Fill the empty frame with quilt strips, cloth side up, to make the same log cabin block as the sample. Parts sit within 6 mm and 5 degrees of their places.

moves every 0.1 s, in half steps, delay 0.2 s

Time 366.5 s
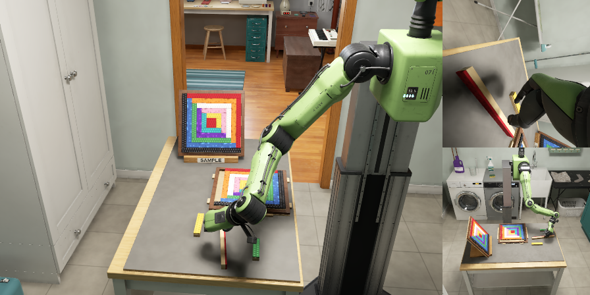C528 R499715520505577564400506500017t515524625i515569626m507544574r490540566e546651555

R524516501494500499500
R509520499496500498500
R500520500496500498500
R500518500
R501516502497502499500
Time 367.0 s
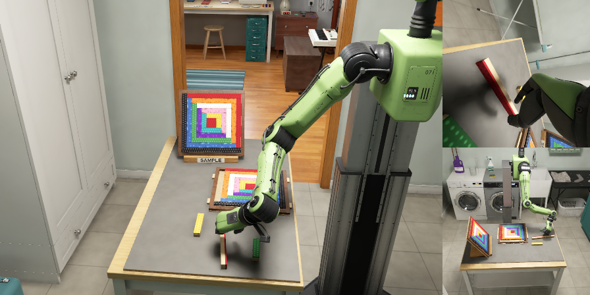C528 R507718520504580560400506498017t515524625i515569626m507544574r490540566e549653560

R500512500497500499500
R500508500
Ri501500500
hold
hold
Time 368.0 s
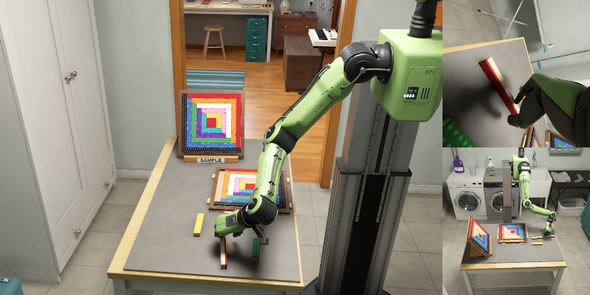C528 R506721520504581558400506498016t515524625i515567625m507544574r490540566e549654559

R489506498
R492504498
R492502498
R492502498
R490502499i500499501
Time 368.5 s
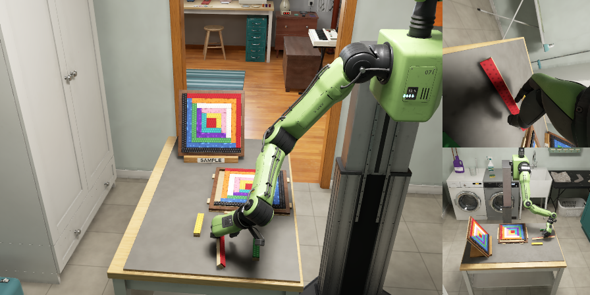C528 R504722520505581559400507499018t515524625i516571625m507544574r490540566e549653558

R488502501
R487504499i499499500
R487504499
R487504499
R488498501i500499500
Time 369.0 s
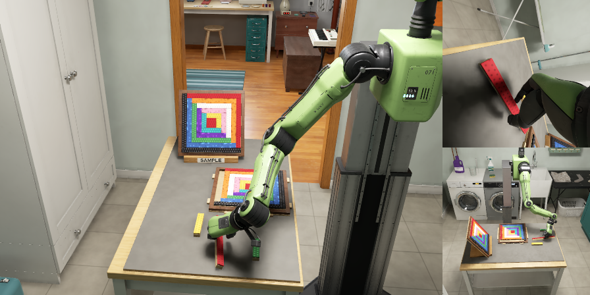C528 R501723520505581559400507499017t515525625i516570626m507544574r490540566e548653556

R490488499503500501500
R493478500504500502500
R497472499506500501500
R502470499506500501500
R503472501506500501500
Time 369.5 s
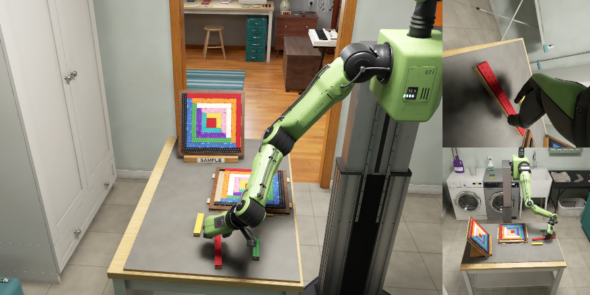C528 R498721520504580560400506499017t515525625i515569625m507544574r490540566e547652555

R501484502
hold
R500498500
hold
hold
hold
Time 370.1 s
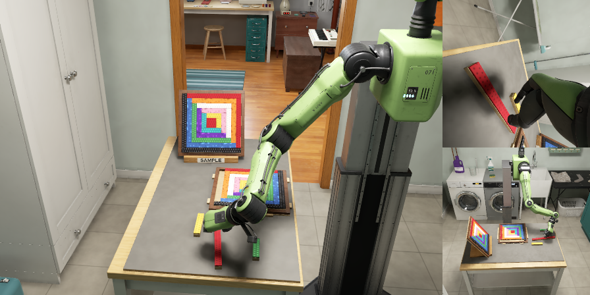C528 R498715520503577563400505499017t515525625i515569625m507544574r490540566e546651555

R501502502491500508500
R502504503481500515500
R503502505479500516500
R503502505483500511500
R504502502490500507500
hold
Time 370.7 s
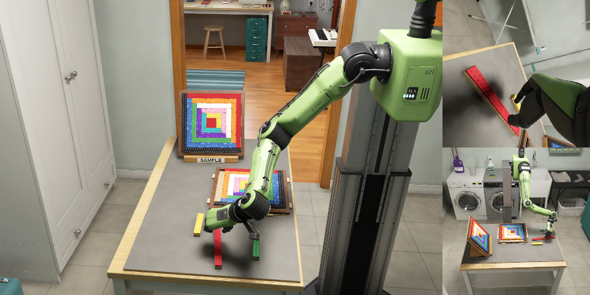C528 R498716520497584554400497499017t515525625i515569625m507544574r490540566e545650561

hold
hold
R499516498501500494500
R499532498503500491500
R502534499500500493500
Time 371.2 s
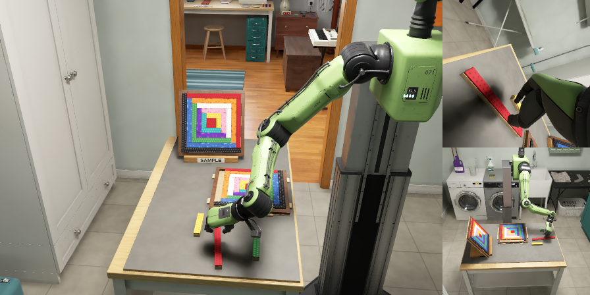C528 R498716520494586551400494499017t515525625i515569625m507544574r490540566e545649563

R502528499497500495500
R500522500
R500516500496500498500
R500508500
R500502500
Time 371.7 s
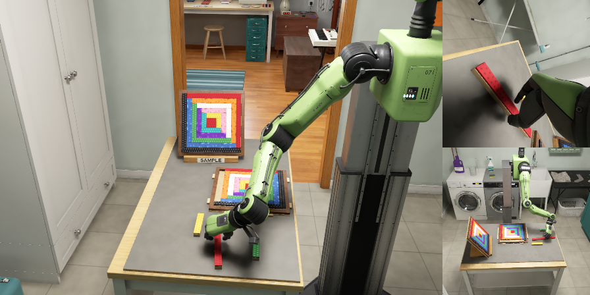C528 R498724520499586551400500499017t515525625i515569625m507544574r490540566e547652560

hold
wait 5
Rt500506500i500495500
hold
Rt500506500i500495500
Rt500505500i500494500
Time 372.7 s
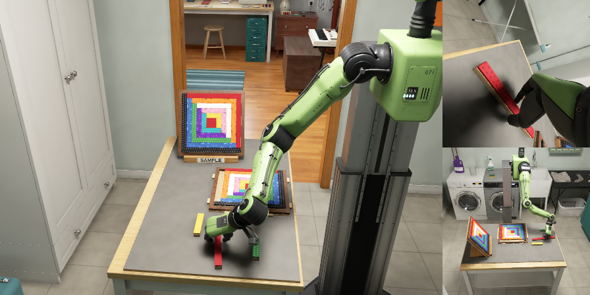C528 R498725520500587550400500499015t515526625i515568626m507544574r490540566e548652560

Rt500501500i500496500
Rt501506498i501493498
Rt501513496i502488496m500500497r500500497
Rt502519494i503484494
R501492502501500502500m500500497r500500497
R503476501501500504500t502519494i503483494m500500497r500500497
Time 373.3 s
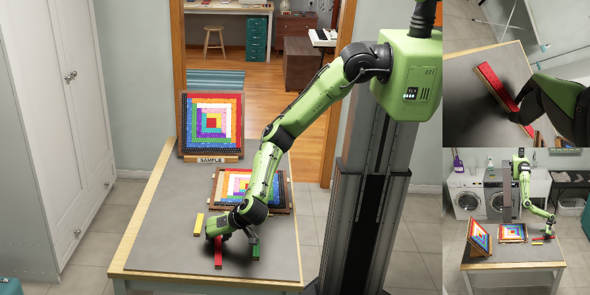C528 R498725520500587550400500499008t515530625i515563626m507544573r490540565e548652560

R506460484501488504500t501518494m500500497
R512446461502470499500m500500497r500500497
R516450448504462495500
R517472453504466492500m500500497r500501497
R511490469503476493500
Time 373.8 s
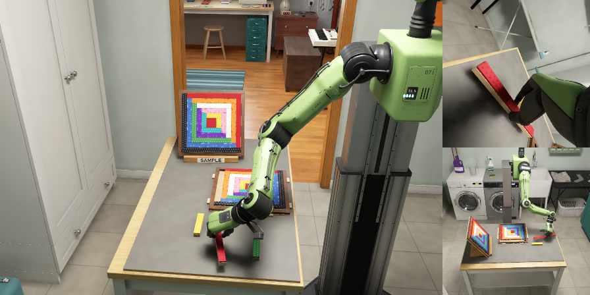C528 R499717516493587550401498488007t515531624i516562625m507544568r490540560e545650563

R506498487
Rt502518494m500500497r500501499
hold
hold
Rm500501499r500501499 B498500496
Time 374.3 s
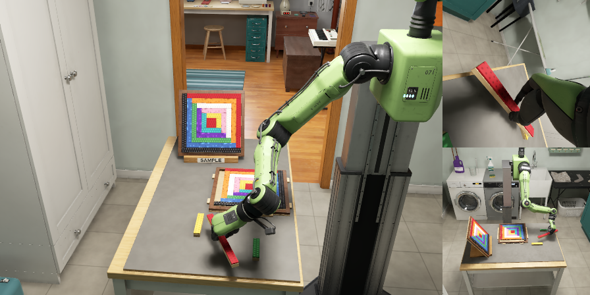C528 R501713509487586550405503470007t515531624i516562625m507544565r490541557e545649563

B490500485
B480501468
R499498510 B471501452
B464502442
B459502435
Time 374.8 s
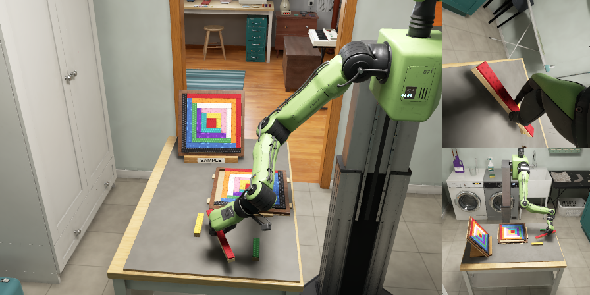C528 R499713519490585551403503475007t515531624i516562625m507545563r490542556e545649572

B458503433
R502498499 B460503435
B464502442
B470502454
B478501466
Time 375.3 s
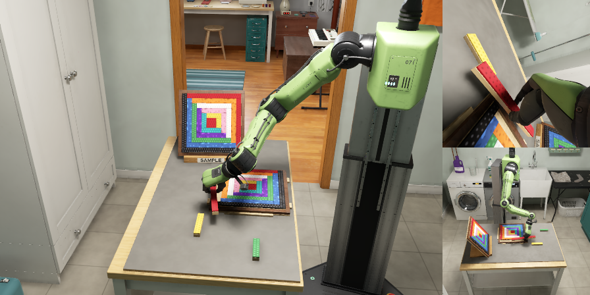C528 R494713579502586551400503500007t515531624i516562625m507545563r490543556e552649618

R501498494t503518494r500501500 B488501482
hold
R497500492
hold
R500498500500498500500
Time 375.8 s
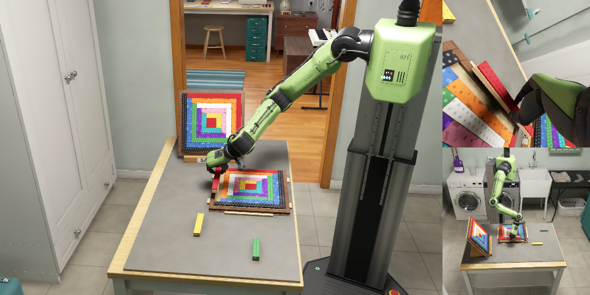C528 R498713606507586550401502510007t516531624i516562625m507545563r490543556e559649638

hold
R502498503500500500500
hold
hold
R501518497498498497500 B500500500
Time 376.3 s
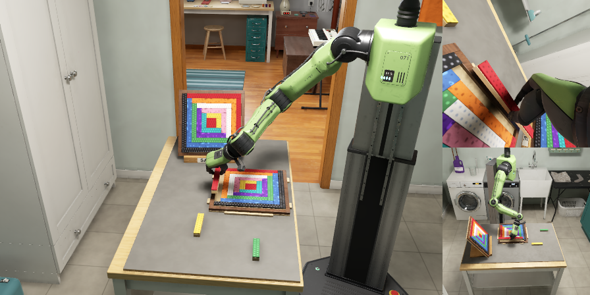C528 R497713605507586551400503509007t516531624i516562625m507545563r490543556e559649638

R502534499497498495500
R500534500497498495500
R499524496498498497500
R500512486499500496500
R503504479498500494500
